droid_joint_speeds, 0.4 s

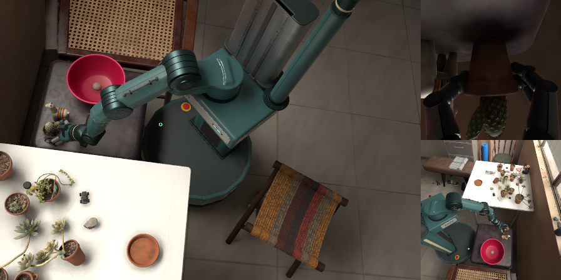R joints 29 -3 118 49 43 -40 -101, 518 -334 495, 38 -66 -65, 87 50 0, 53, tips 0 -35 122, 10 31 123, -10 34 123. Torso joints 581. Camera 716 344 2061, -39 -17 -91, -74 65 20

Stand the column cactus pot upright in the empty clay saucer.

[0.02, -0.20, -0.81, 1.38, -0.27, -0.46, 0.50, 0.64, 0.000, 0.000, 0.000, 0.000, 0.000, 0.000, 0.000, 0.000, 0.000, 0.000]
